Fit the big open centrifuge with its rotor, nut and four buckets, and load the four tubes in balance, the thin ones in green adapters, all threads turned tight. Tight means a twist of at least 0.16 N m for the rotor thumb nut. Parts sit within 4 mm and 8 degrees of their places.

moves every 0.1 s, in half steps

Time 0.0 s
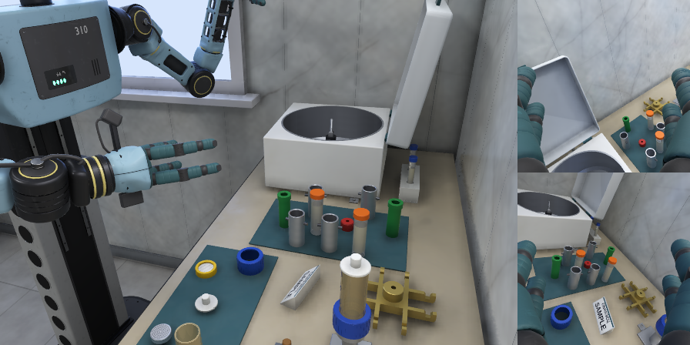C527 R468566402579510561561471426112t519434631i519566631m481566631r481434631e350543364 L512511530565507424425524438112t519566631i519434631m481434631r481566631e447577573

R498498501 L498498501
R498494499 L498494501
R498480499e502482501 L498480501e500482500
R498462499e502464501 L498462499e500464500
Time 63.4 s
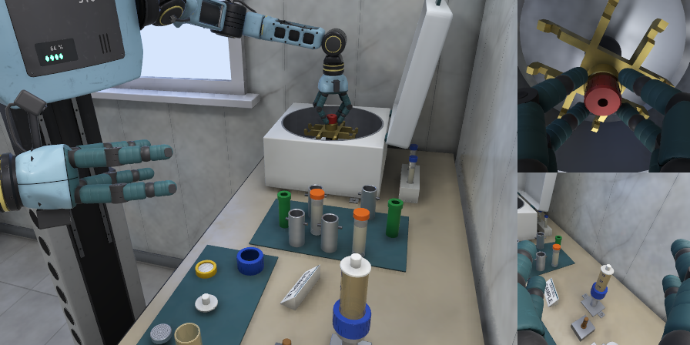C527 R465548358591510541542471414112t519434631i519566631m481566631r481434631e342526349 L551604545500600500599500513025t518520631i519479631m481479631r481520631e477532558

L498498499500378500500i500501500m500501500
L498498499500366500500
L498498499500362500500
L496498501500360500500e499508498
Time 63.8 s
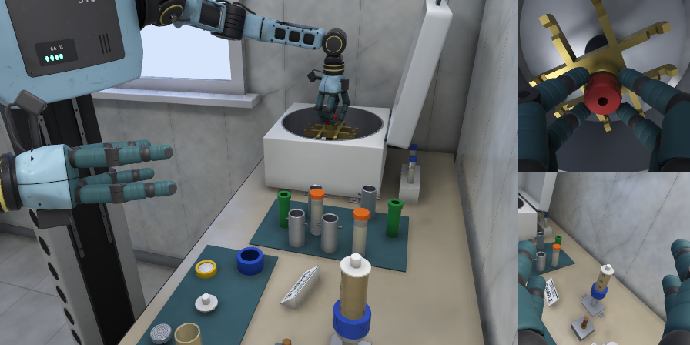C527 R465548358591510541542471414112t519434631i519566631m481566631r481434631e342526349 L551604545500600500564500577024t518520631i519480631m481480631r481520631e476534557

L496498499500358500500
L496498499500358500500
L498498499500358500500
L498498499500358500500
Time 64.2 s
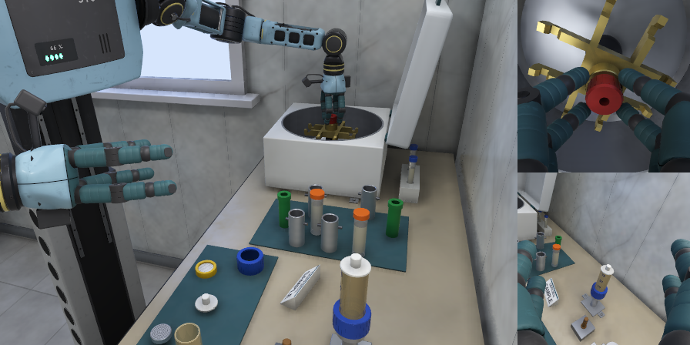C527 R465548358591510541542471414112t519434631i519566631m481566631r481434631e342526349 L550604545500600500486500599024t518520631i519480631m481480631r481520631e476536556

L498498501500358500500e497514495
L498500501500360500500
L498498501500360500500
L498498499500360500500
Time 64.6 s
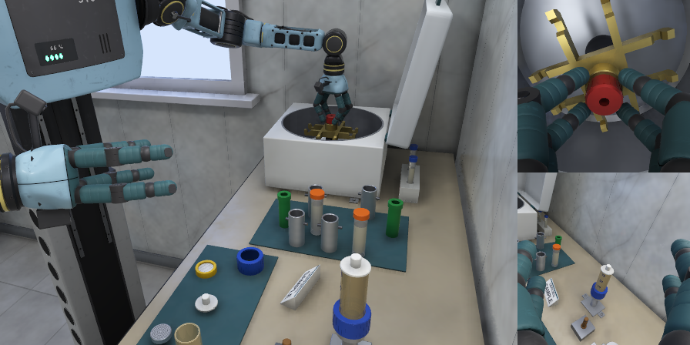C527 R465548358591510541542471414112t519434631i519566631m481566631r481434631e342526349 L550604545499600500418499557024t518520631i519480631m481480631r481520631e475539555

L498498499501358498500
L496498499500358500500e496520493
L498498501500358500500
L496498501500358500500
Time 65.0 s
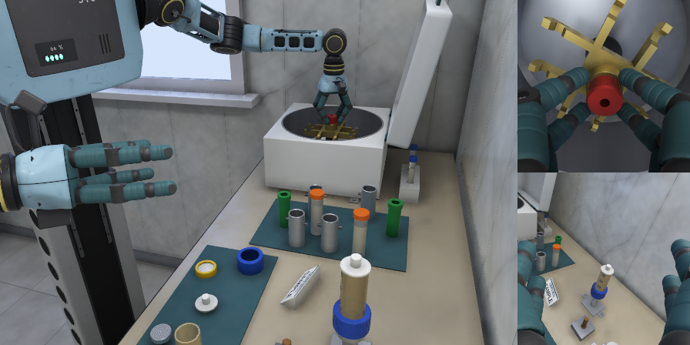C527 R465548358591510541542471414112t519434631i519566631m481566631r481434631e342526349 L551604545500600500401500488024t518520631i519480631m481480631r481520631e475543554

L498498501502358501500
L498500499502360501500
L498500499500360500500e498524485
L498500499501360498500
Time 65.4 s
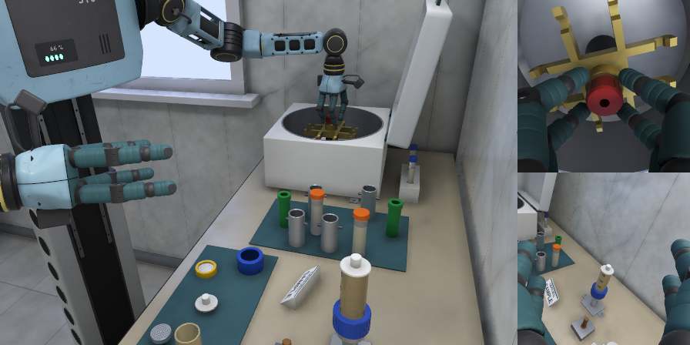C527 R465548358591510541542471414112t519434631i519566631m481566631r481434631e342526349 L551604545499600500442499419024t518520631i519480631m481480631r481520631e474547551

L498498499501358498500
L496498499500358500500
L496498499500358500500
L496498499500360500500e503528474
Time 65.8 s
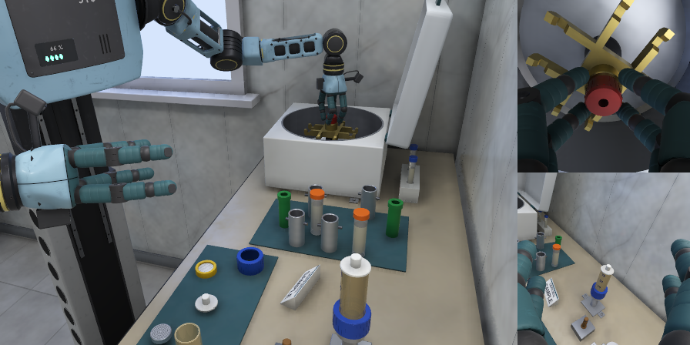C527 R465548358591510541542471414112t519434631i519566631m481566631r481434631e342526349 L550604545500600499531499405024t518520631i519480631m481480631r481520631e474552548

L498498499502362501500
L498498501502374501500
L498498501502392501500
L498500499500428500500
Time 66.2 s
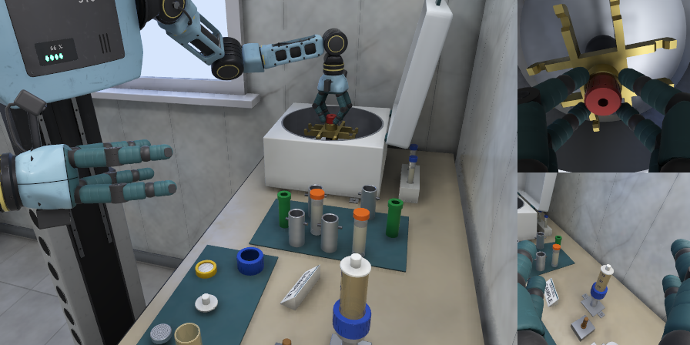C527 R465548358591510541542471414112t519434631i519566631m481566631r481434631e342526349 L550604545500600500588500452024t518520631i519480631m481480631r481520631e474557543

L498498499500462500500
hold
hold
hold
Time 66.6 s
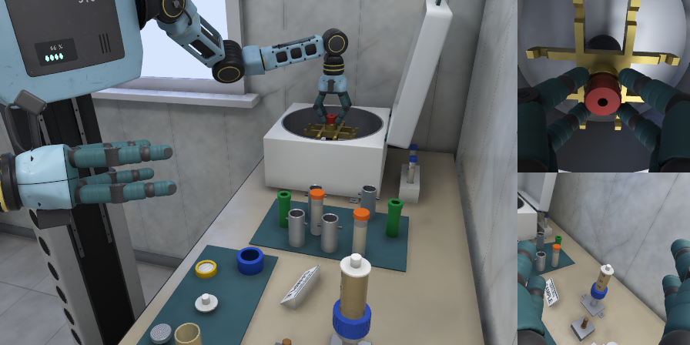C527 R465548358591510541542471414112t519434631i519566631m481566631r481434631e342526349 L551604545500600500594500467024t518520631i519480631m481480631r481520631e474558542

hold
Lt500496500i500506500m500505500r500495500
hold
Lt500496500i500506500m500505500r500495500
Lt500496500i500506500m500505500r500495500
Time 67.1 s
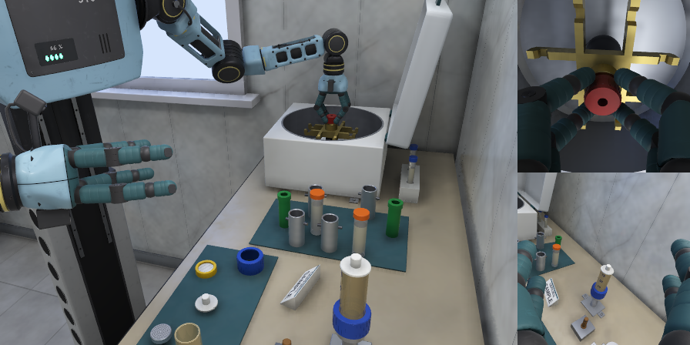C527 R465548358591510541542471414112t519434631i519566631m481566631r481434631e342526349 L551604545500600500594500467014t518516631i519485631m481485631r481515631e475558542

Lt500496500m500505500r500495500
Lt500496500i500501499
L498500499t500496498i500510495m500509496r500492496
Lt500490495i500520490m500518491r500482491
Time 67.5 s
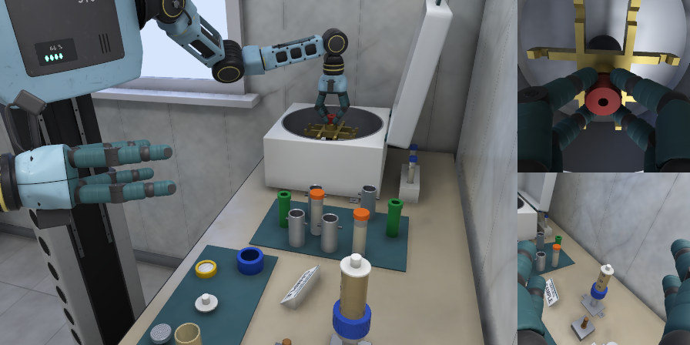C527 R465548358591510541542471414112t519434631i519566631m481566631r481434631e342526349 L550604545500600500594500467009t518513631i519487631m481487631r481513631e475558542

L498500499500518500500t500487493i500525487m500524487r500477487e499492510
L498498499500548500500t500486493i500525486m500524486r500477487
L498496499500584500500t500485492i500527484m500526484r500474484
L500496500500612500500t500484492i500529482m500527483r500474484
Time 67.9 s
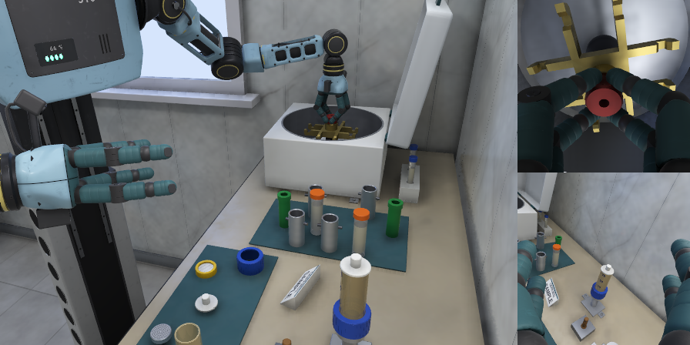C527 R465548358591510541542471414112t519434631i519566631m481566631r481434631e342526349 L550604545499600500580501440002t519509628i519491630m481491629r481509629e474556544

L500496500498630499500t499483492i500530482m500528483r500472483
L500494500498638499500t499484492i500530481e500466529
L500494500498642499500i500529482
L500494500499642498500t499488494i500526484m500524485r500475485
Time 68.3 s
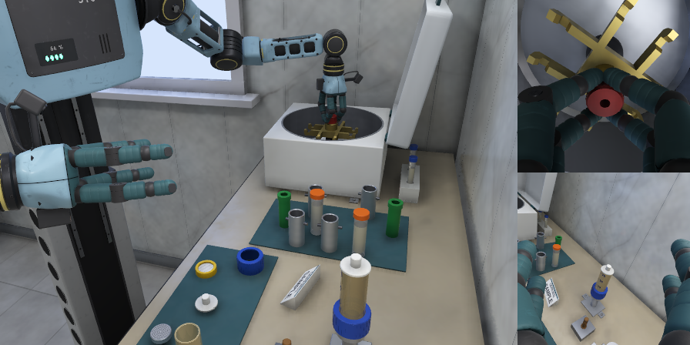C527 R465548358591510541542471414112t519434631i519566631m481566631r481434631e342526349 L550605546499600500523500403000t520507628i519492629m481493629r481508629e474551548

L501494498499642498500t499489495i500524486m500522487r500477487
L499494498498642499500t499490495i500523487m500521488r500478488
L499494498500642500500t498490496i500522488m500520489r500479489e505466520
L499494498500642500500t498491496i500521489m500519490r500480489
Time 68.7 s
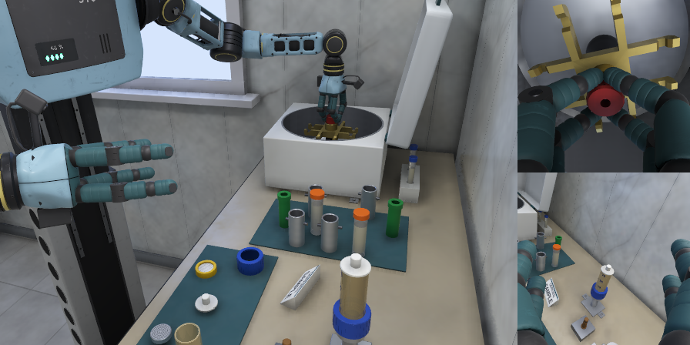C527 R465548358591510541542471414112t519434631i519566631m481566631r481434631e342526349 L550604546500600500435500424000t520507628i519492630m481492629r481509630e474547552

L499494498500642500500t498492496i500520489m500518490r500481490
L497496497498642499500t499492496i500518490m500517491r500482491
L496496499498642499500t499493497i500517492m500516492r500483492
L496496499500640500500t499494498i500516493m500515493r500484493
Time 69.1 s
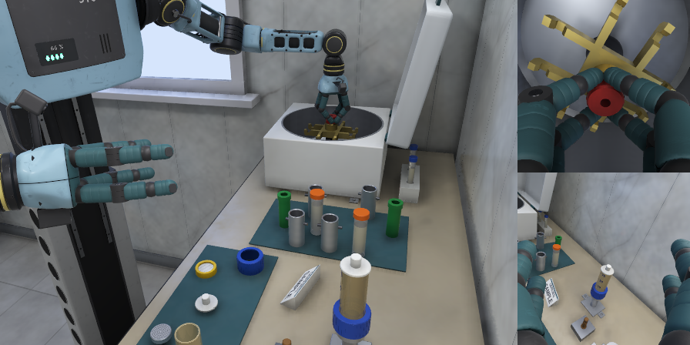C527 R465548358591510541542471414112t519434631i519566631m481566631r481434631e342526349 L551604545500600500400500497000t520508628i519492630m481492630r481509630e475542554

L496496499500640500500i500515493m500514493r500485493e508472510
L496496499500642500500i500514493m500513494
L496496499500642500500t498495498i500514494m500512495r500487494
L496496501500642500500t499497499i500512495m500510496r500489495
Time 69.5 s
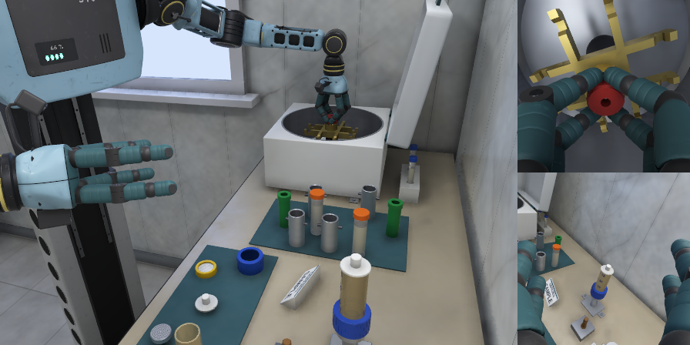C527 R465548358591510541542471414112t519434631i519566631m481566631r481434631e342525349 L551604545500600500430500571000t520508629i519492630m481492630r481510630e475538556

L496496501500642500500t499498500i500510496m500508497r500490497
L498496501500642500500t499499500i500508497m500507497r500492497
L498496501500640500500t498500500i500507497m500505498r500493498
L498498501500640500500t498501500i500505498m500503499r500495498e505478505
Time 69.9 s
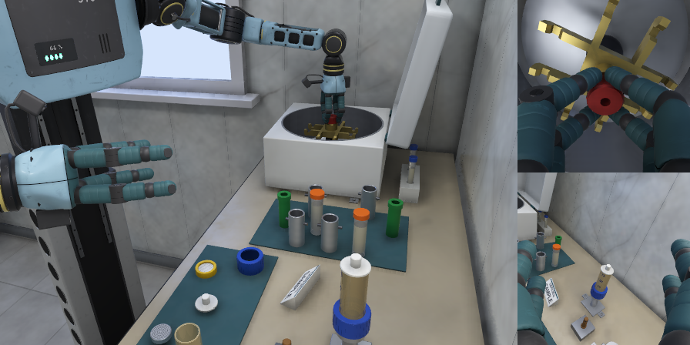C527 R465548358591510541542471414112t519434631i519566631m481566631r481434631e342525349 L550604545500600500505500600001t520508630i519491631m481491631r481511631e476536556

L499498502500642500500t499502500i500504498m500502499r500496499
L499498502500642500500i500503499m500502499r500497499
L499498502500642500500t499502501m500501499r500498499
L499498502501642498500m500502499r500497499
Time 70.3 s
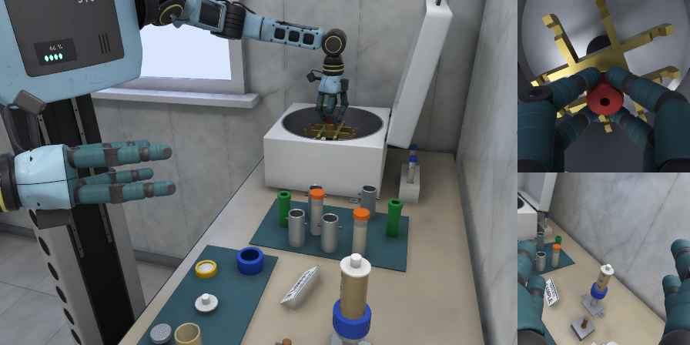C527 R465548358591510541542471414112t519434631i519566631m481566631r481434631e342526349 L550604545500600500577500564003t520509630i519490631m481490631r481511631e476533557

L499498502501634498500t499500500i500506498m500504498r500495498
L499498502501620498500e503486503
L500496500500592500500t499501500i500505498m500503499r500496499
L500496500500554500500i500504498r500497499
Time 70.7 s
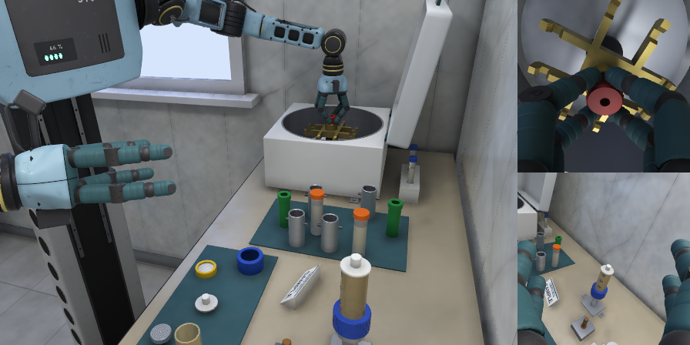C527 R465548358591510541542471414112t519434631i519566631m481566631r481434631e342525349 L550604545500600500600500503003t520509630i519490631m481490631r481511631e477531558

hold
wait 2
Li500505498r500496498
hold
Lt499504501i500502499m500500499r500499499
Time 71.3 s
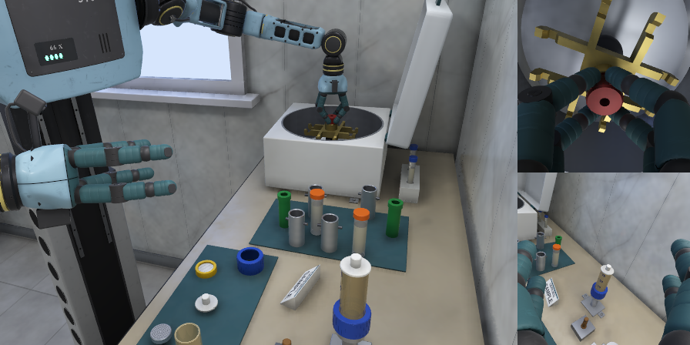C527 R465548358591510541542471414112t519434631i519566631m481566631r481434631e342525349 L550604545500600500600500497003t520509630i519490631m481490631r481511631e477531558

Lt499508501i500495500m500495500r500505500
Lt499511501i500491500m500491500r500509500
Lt499510502i500491500m500491501r500509501
Lt499505501i500492500m500493501r500507501
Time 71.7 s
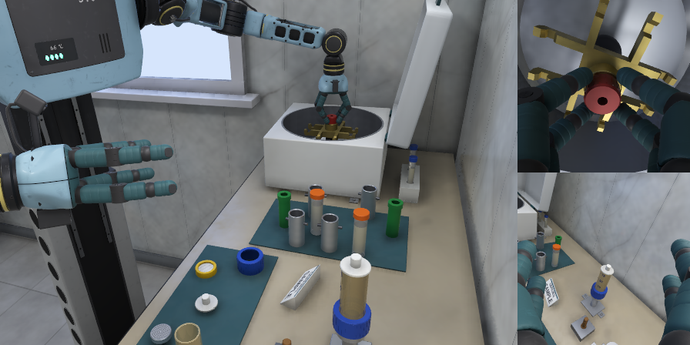C527 R465548358591510541542471414112t519434631i519566631m481566631r481434631e342525349 L551604545500600500600500498019t519518631i519483631m481483631r481517631e477531558

Li500496500m500497500r500503500
Li500499500
L498498501500494500500
L498500501500468500500
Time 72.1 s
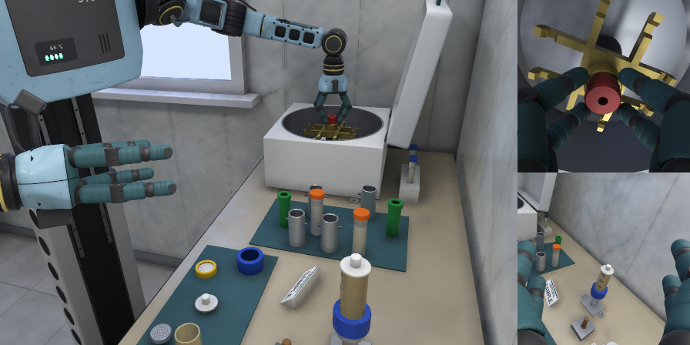C527 R465548358591510541542471414112t519434631i519566631m481566631r481434631e342525349 L550604545500600500600500500025t518520631i519479631m481480631r481520631e477531558

L498498499500436500500
L498498499500400500500
L498498499500378500500
L496500501500366500500e498508499
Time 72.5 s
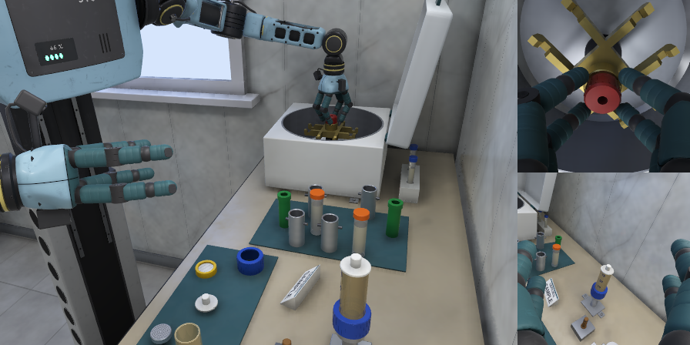C527 R465548358591510541542471414112t519434631i519566631m481566631r481434631e342525349 L551604545500600500584500554024t518520631i519480631m481480631r481520631e477533557

L496500501500360500500
L498498501500360500500
L498498499500358500500
L498498499500358500500
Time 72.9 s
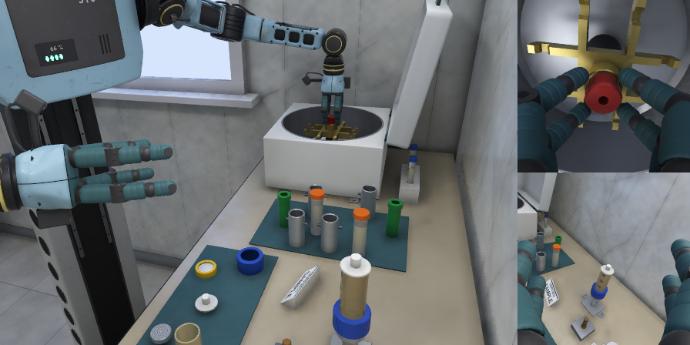C527 R465548358591510541542471414112t519434631i519566631m481566631r481434631e342526349 L551604545500600500517500599024t518520631i519480631m481480631r481520631e476535557

L496498499500358500500e499510496
L498498499500360500500
L498498501500360500500
L498498501500358500500
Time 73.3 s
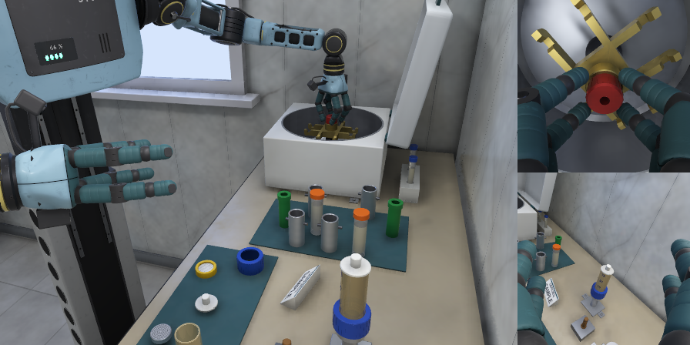C527 R465548358591510541542471414112t519434631i519566631m481566631r481434631e342525349 L551604545500600500439500579024t518520631i519480631m481480631r481520631e476537556

L498498501500358500500
L498498499500358500500e498518493
L498498499500360500500
L496498499500360500500
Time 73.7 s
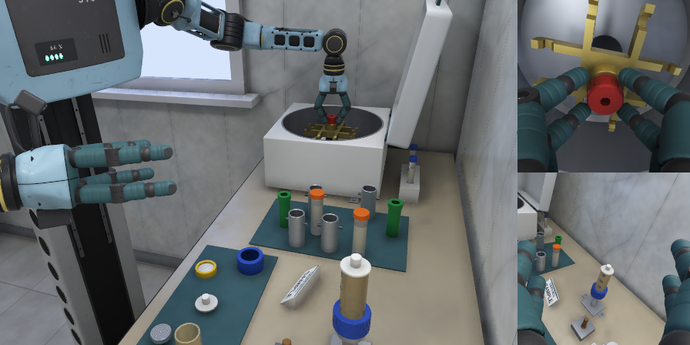C527 R465548358591510541542471414112t519434631i519566631m481566631r481434631e342526349 L551604545500600500400500509024t518520631i519480631m481480631r481520631e475540555

L496498501500358500500
L498498499500358500500e497522489
L498500501500358500500
L498500499502360501500
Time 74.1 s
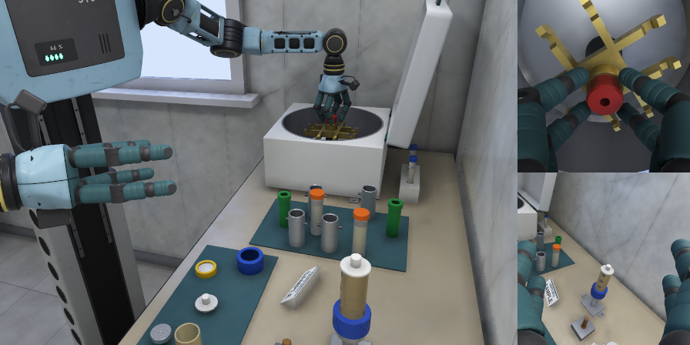C527 R465548358591510541542471414112t519434631i519566631m481566631r481434631e342526349 L551604545500600500420499440024t518520631i519480631m481480631r481520631e475544553

L496498499502360501500
L498498499502358499500e498524485
L498498499501358498500
L498498501501358498500
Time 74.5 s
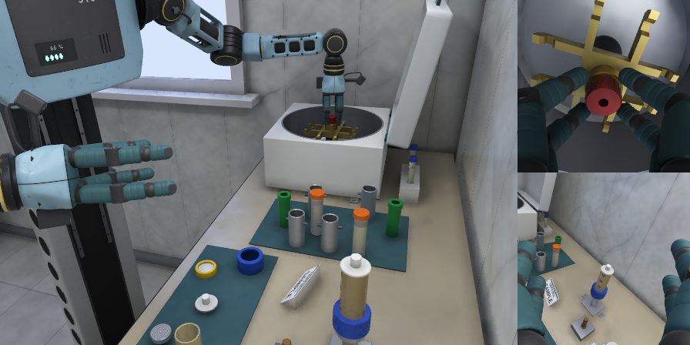C527 R465548358591510541542471414112t519434631i519566631m481566631r481434631e342526349 L551604545500600500490500401024t518520631i519480631m481480631r481520631e474549550

L498498501500360500500
L496500499500360500500
L498498499500362500500e503528474
L498498499500372500500
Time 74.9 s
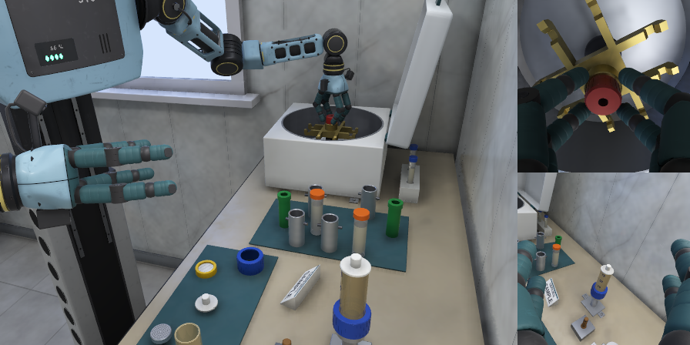C527 R465548358591510541542471414112t519434631i519566631m481566631r481434631e342526349 L551604545500600499573499432024t518520631i519480631m481480631r481520631e474554546

L498498499500390500500
L496498499500428500500
hold
L498500499502488501500
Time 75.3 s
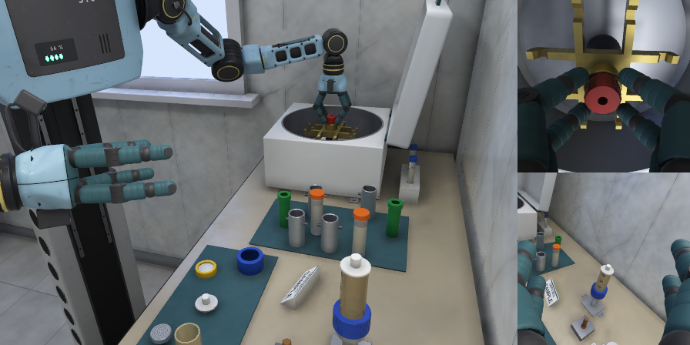C527 R465548358591510541542471414112t519434631i519566631m481566631r481434631e342526349 L550604545500600499594500466024t518520631i519480631m481480631r481520631e474557543

L498500501
hold
L498498501500500500500
hold
Lt500494500i500506500m500505500r500496500
hold
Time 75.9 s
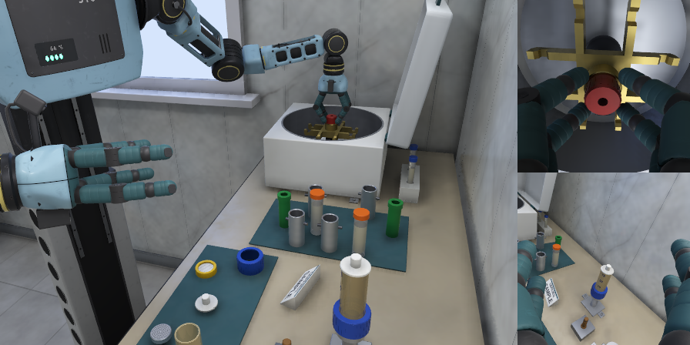C527 R465548358591510541542471414112t519434631i519566631m481566631r481434631e342526349 L551604545500600500594500467023t518519631i519480631m481481631r481520631e474557543

Lt500494500r500496500
Lt500495500i500506500m500505500r500496500
Lm500505500r500496500
Lm500502500r500496500
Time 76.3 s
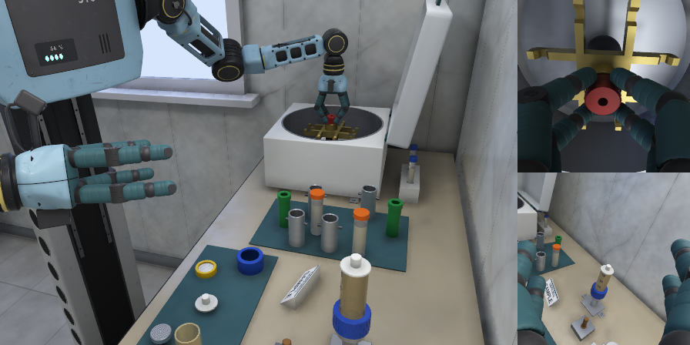C527 R465548358591510541542471414112t519434631i519566631m481566631r481434631e342526349 L550604545500600500594500467010t518513632i519487632m481485631r481515631e474557543

Lt500495498i500506498m500506498r500496499
Lt500488494i500517492m500517492r500485493
L498500499500506500500t500483491i500523487m500523488r500479489
L498498499500532500500t500488494i500518490m500519491r500484492
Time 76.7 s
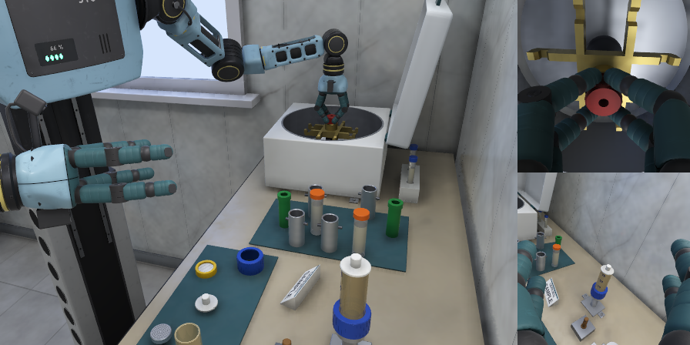C527 R465548358591510541542471414112t519434631i519566631m481566631r481434631e342526349 L550604546500600500594500466001t519508629i519490630m481488630r481511630e474557543

L498496499500564500500t500492497i500515493m500516493r500486494e499482518
L498496499500600500500t499496499i500510496m500510496r500492497
L498496499500622500500m500511495r500491496
L498496499498634499500t499495498i500512495m500512495r500489496
